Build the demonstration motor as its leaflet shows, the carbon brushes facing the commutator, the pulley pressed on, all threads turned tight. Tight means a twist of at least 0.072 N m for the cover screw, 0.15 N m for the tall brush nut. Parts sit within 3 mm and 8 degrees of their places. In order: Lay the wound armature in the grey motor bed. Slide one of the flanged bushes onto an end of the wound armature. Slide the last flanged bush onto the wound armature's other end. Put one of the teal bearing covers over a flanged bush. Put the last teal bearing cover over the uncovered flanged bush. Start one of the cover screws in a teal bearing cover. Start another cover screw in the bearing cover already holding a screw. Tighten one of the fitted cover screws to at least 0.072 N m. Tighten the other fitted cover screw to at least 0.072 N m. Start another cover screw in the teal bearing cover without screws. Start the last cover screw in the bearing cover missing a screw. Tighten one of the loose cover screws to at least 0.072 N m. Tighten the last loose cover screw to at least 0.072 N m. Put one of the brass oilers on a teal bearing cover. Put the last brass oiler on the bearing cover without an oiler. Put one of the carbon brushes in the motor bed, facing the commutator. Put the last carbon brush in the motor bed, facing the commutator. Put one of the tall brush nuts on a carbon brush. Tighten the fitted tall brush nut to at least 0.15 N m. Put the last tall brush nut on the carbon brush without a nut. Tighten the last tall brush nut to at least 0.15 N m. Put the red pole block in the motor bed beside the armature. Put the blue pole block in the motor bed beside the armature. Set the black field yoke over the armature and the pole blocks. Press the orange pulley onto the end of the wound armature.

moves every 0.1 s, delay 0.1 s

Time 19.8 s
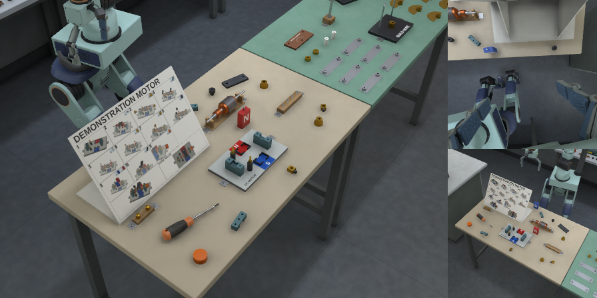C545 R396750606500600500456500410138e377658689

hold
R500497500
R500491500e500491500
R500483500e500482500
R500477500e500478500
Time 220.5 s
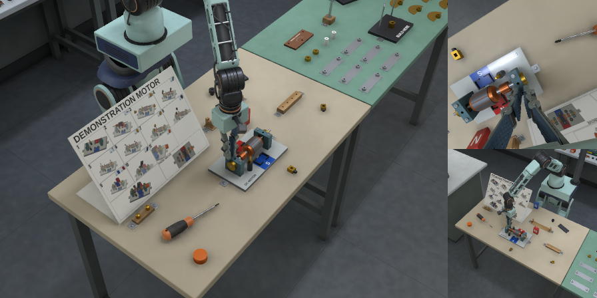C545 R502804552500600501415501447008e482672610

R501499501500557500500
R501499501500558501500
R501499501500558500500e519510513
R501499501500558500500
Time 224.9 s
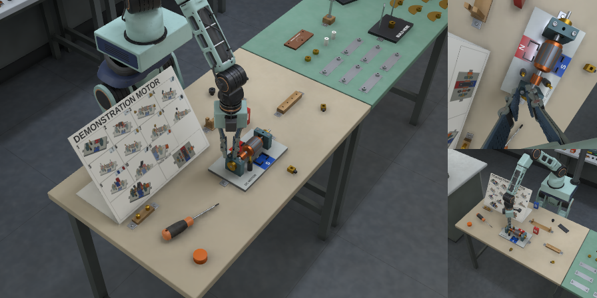C545 R502804552499600500599500513016e460671595

R500501500500489499500
hold
hold
hold
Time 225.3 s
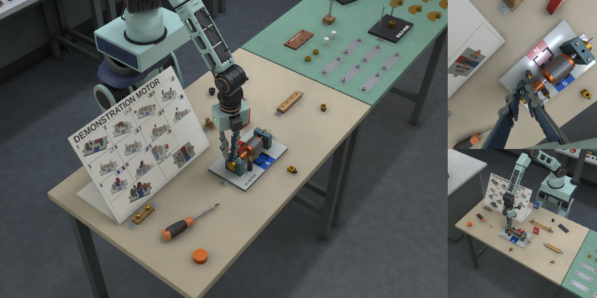C545 R502804552500600500591500541016e457671593

R500501500500512501484
R500501500500526501500
R500501500500540500500
R500500500500552500500
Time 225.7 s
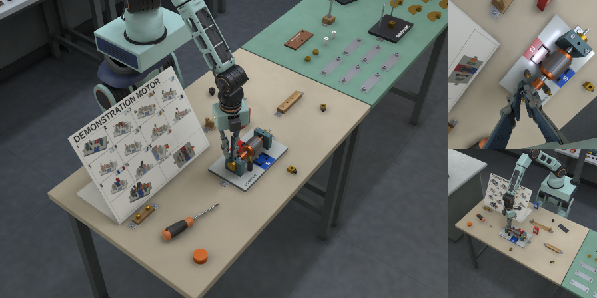C545 R502804552499600501597500523009e459671594

R500500500500557500500e520497513
R500500500500558501500
R500500500500558501500
R500500500500557501500
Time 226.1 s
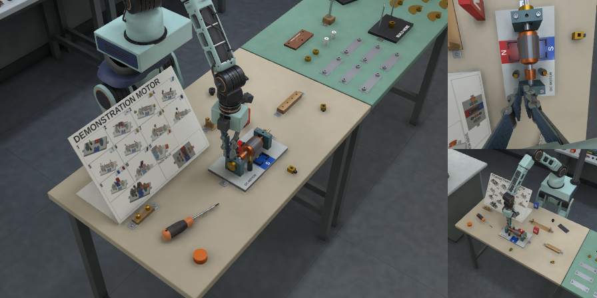C545 R502804552500600501576500435008e468670600

R500500500501558501500
R500500500501558501500
R500500501500557501500
R500500501500558501500
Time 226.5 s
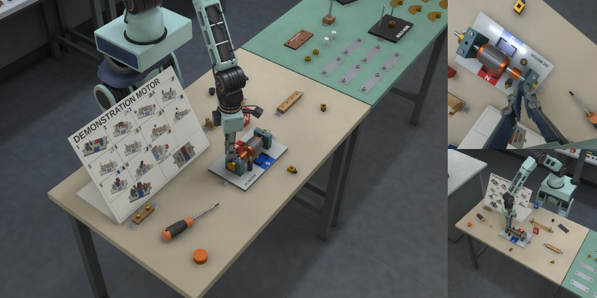C545 R502804552500600501510501400008e473670603

R500500501501557500500e519505513
R500500501500558500500
R500500501501558501500
R500500501501557501500
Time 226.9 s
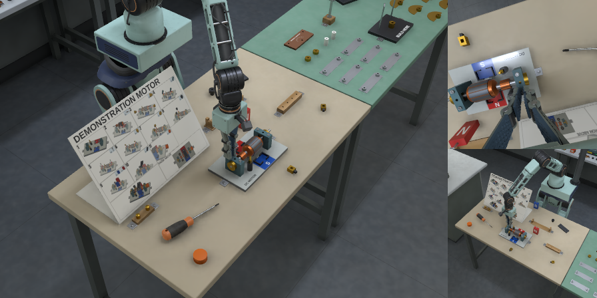C545 R502804552501600500429501430008e481672609

R500500501500558500500
R501500501500558500500
R501500501500558501500
R501500501500557501500
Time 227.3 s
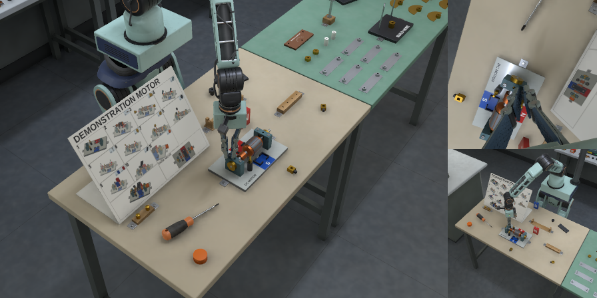C545 R502804552500600501401500510008e488675614

R501500501500558500500
R501500501500558500500e518512512
R502500501500557500500
R502500501500558500500
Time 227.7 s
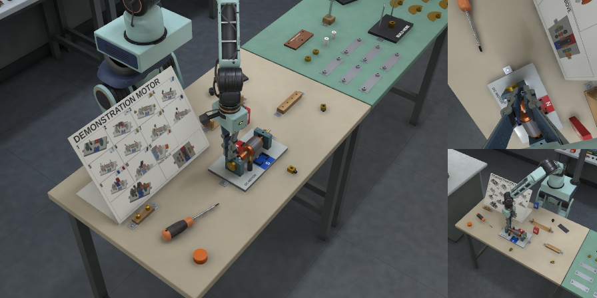C545 R502804552500600501444500583008e495679619

R502500501501558500500
R502500500501557500500
R502500500500558500500e515516511
R502500500500554500500
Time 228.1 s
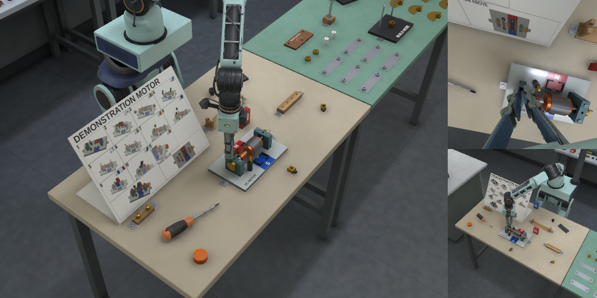C545 R502804552500600501528499596008e501684623

R502500500500533500500
R502500500500512500500
hold
hold
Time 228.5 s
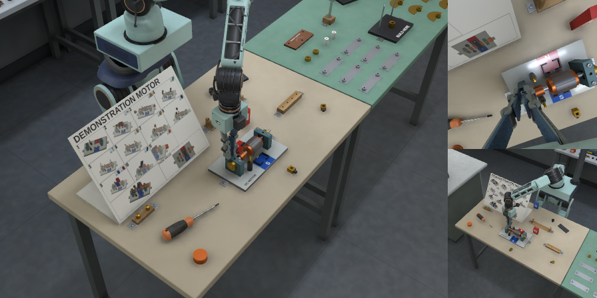C545 R502804552500600501573499568008e505688626

R502500500500487500510
R502499500500474500508
R502499500500459500500
R499500499500447500500
